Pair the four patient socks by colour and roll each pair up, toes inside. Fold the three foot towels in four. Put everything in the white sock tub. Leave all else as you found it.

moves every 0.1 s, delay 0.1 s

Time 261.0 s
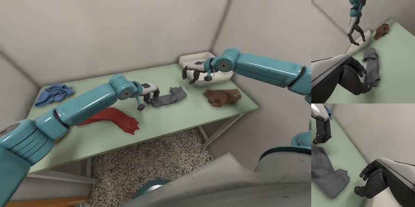C552 R543602372490599513438483576030t515525624i521569625m504569625e613551297 L494612344511599511431516429030t515475624i521431625m504431625e418568272 E478552

R525496499503494503500 L509502511494517506500e531478516
R526496499503493503500 L509502511496516506500e534483513
R526496498503493503500 L508503509497514505500e536490509
R525497498502493502500 L506504507497511504500
R523498497501494501500 L503505505498507503500
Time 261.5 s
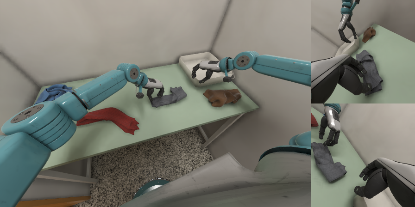C552 R556600371482597517430475567030t515525624i521569625m504569625e619543290 L498613349502600501414503450030t515475624i521431625m504431625e434559279 E478552

R519499497501494501500 L502510502499504501500
R515499497501494501500 L500515500
R511499497500496500500 L500516500
R508500497500497500500 L500513500
R504500498 L500507500
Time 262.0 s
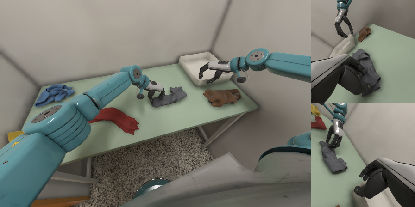C552 R565599370480596517425474560030t515525624i521569625m504569625e621540286 L499619350501600499411501454030t515475624i521431625m504431625e443560279 E478552

hold
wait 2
L500501500
hold
L500502500
L500502500
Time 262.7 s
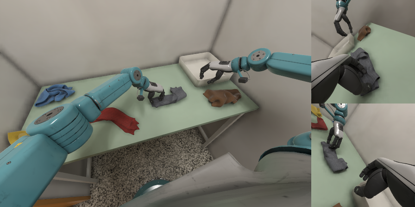C552 R565599369479596516424473559030t515525624i521569625m504569625e621539286 L499621350501600499411501454030t515475624i521431625m504431625e444561279 E478552

L500503500
L500503500
L500503500
L500503500
L500503500
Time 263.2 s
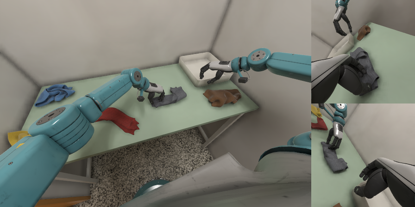C552 R566598366479596516424473559030t515525624i521569625m504569625e623538283 L500621345501600499411501454030t515475624i521431625m504431625e447560274 E478552

L500503500
Lm500499500
hold
hold
Lt501501501
L500503500
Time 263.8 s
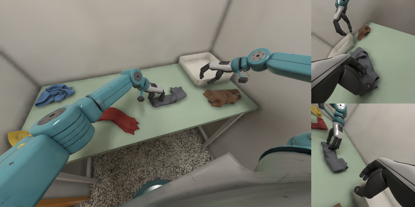C552 R566598366479596516424473559030t515525624i521569625m504569625e623538283 L500621345501600500411501454029t515476624i521431625m504431625e447560274 E478552

Li501499500m500498501
hold
Li501498501
hold
Lt500496500i500501501m500501501
Lt500493500i499505500m500504501
Li499506499m500505500
Lt500494500i500507500m500506500
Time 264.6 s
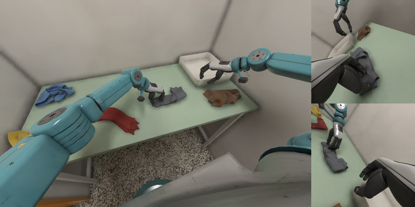C552 R566598366479596516424473559030t515525624i521569625m504569625e623538283 L500621345501600500411501454025t515473625i521433626m504432626e447560274 E478552

L499503499t500494500i500506500m500505500
Lt500494499i500505500m500505500
Lt500494500i500506500m500505500
L499503500t500494500i500506500m500505500
Lt500495500i500507500m500505500
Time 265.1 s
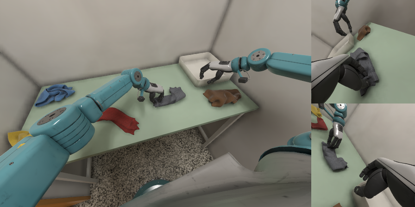C552 R566598366479596516424473559030t515525624i521569625m504569625e623538283 L500621345501600500411501454009t515465625i521441626m504441625e447560274 E478552

Lt500493499i500508499m500505500
Lt500491499i500509498m500506500
Lt500496499i500504499m500506500
L498503499m500507499
Lt501489497i499508498m500503498
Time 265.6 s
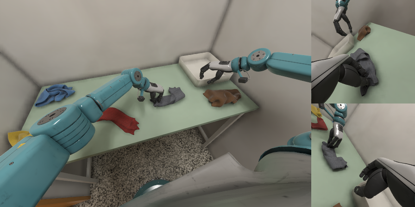C552 R566598366479596516424473559030t515525624i521569625m504569625e623538283 L500621345501600500411501454002t515463626i522446627m504446627e447560274 E478552

L498503500t502479492i498514494m500505496
Lt503470488i498520492m501508495
Lt503468486i498521490m501509495
Li499522490
hold
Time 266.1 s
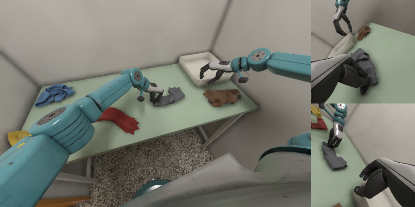C552 R566598366479596516424473559030t515525624i521569625m504569625e623538283 L500621345501600500411501454000t514462626i519447626m504448625e447560274 E478552

hold
hold
L500503499
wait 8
L500496500501500499500
L501491499501501498500
L501484499502501496500e483494502
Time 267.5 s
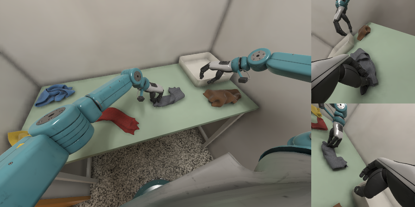C552 R566598366479596516424473559030t515525624i521569625m504569625e623538283 L500620345501600500411501454000t515462626i521447626m504448625e446560274 E478552

L502477499503502495500e479491502
L503472499504502493500e477489502
L505469499505502491500e478492500
L506469498505502490500e480492499
L507469497505503489500e482492499
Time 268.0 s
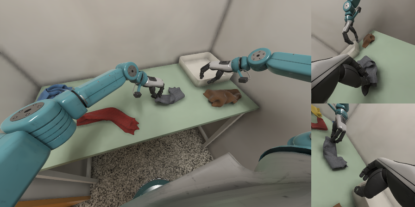C552 R565599369479596516424473559030t515525624i521569625m504569625e621539286 L501609349512599506410513458000t515462626i522447626m504448625e434557279 E478552

R500501500 L509470497505503489500e484494499
L510471496505502488500e485496499
L512471496505502487500e488497498
L512470496505502488500e490497498
L513471495505502488500e492499498
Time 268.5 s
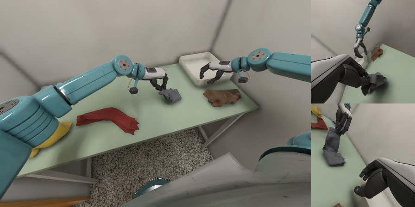C552 R565599369479596516424473559030t515525624i521569625m504569625e621539286 L506593348532594514414535463000t515462626i522447626m504448625e425554278 E478552

L513472495504502489500
L513472494503502490500
L514472494503502491500e499499500
L513472494503502491500e499497501
L513472495503502492500e501497501
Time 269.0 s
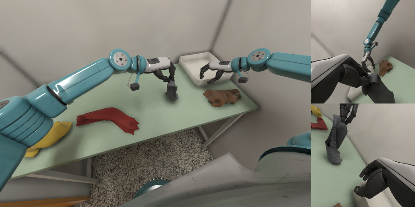C552 R566598366479596516424473559030t515525624i521569625m504569625e623538283 L515576341550585520421553469000t515461625i522447626m504448625e425552273 E478552

L513473494503502492500e501499500
L513472493503502492500
L513472492502502493500
L514472493502501493500e501489502
L515472492502501493500e500483503
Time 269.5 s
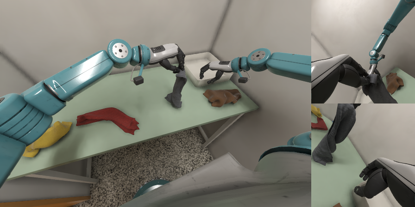C552 R565599369479596516424473559030t515525624i521569625m504569625e621539286 L521562342562576521428565475000t515461625i522447626m504448625e423552279 E478552

L514473492502502494500e501481503
L514473491502502495500e503483503
L514473491502501495500e503486502
L514475491502501495500e504489502
L512478492501501496500e505491502
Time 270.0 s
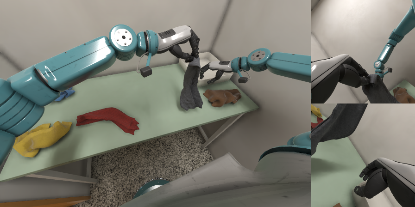C552 R565599369479596516424473559030t515525624i521569625m504569625e621539286 L529547338570568522435573479000t515461625i522447626m504448625e424543280 E478552

L509483494501501497500
L507488496
L503494498
L501498500
hold
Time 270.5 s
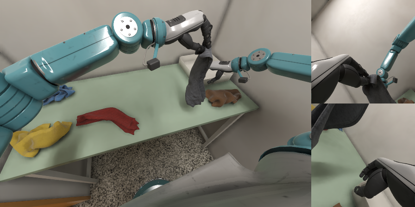C552 R565599369479596517424473559030t515525624i521569625m504569625e621539286 L534539335573565522438576481000t515461625i522447626m504448625e426539281 E478552

hold
hold
hold
hold
hold
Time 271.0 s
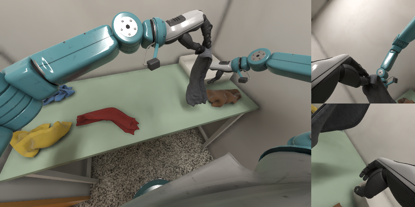C552 R565599369479596516424473559030t515525624i521569625m504569625e621539286 L534539335573565523438576481000t515461625i522447626m504448625e426539281 E478552

hold
hold
hold
hold
hold
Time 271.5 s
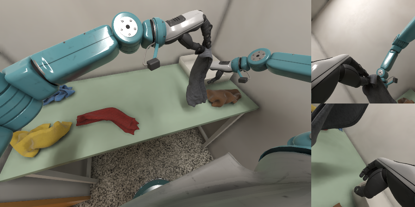C552 R565599369479596516424473559030t515525624i521569625m504569625e621539286 L534539335573565523438576481000t515461625i522447626m504448625e426540281 E478552

hold
hold
hold
hold
hold
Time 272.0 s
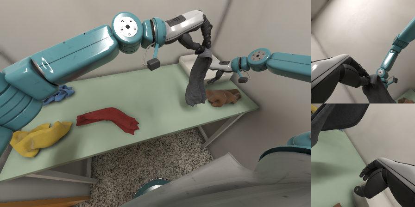C552 R565599369479596516424473559030t515525624i521569625m504569625e621539286 L534539335573565523438576481000t515461625i522447626m504448625e426540281 E478552

hold
hold
hold
hold
hold
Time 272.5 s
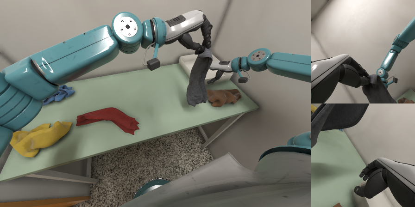C552 R565599369479596516424473559030t515525624i521569625m504569625e621539286 L534539335573565523438576481000t515461625i522447626m504448625e426540281 E478552

hold
hold
hold
hold
hold
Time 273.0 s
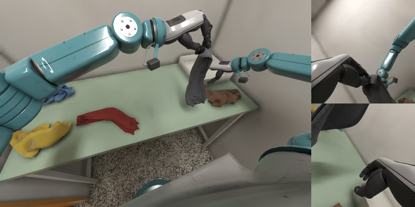C552 R565599369479596516424473559030t515525624i521569625m504569625e621539286 L534539335573565523438576481000t515461625i522447626m504448625e426540281 E478552

hold
hold
hold
hold
hold
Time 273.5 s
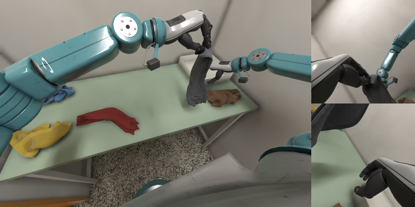C552 R565599369479596516424473559030t515525624i521569625m504569625e621539286 L534539335573565523438576481000t515461625i522447626m504448625e426540281 E478552

hold
hold
hold
hold
hold
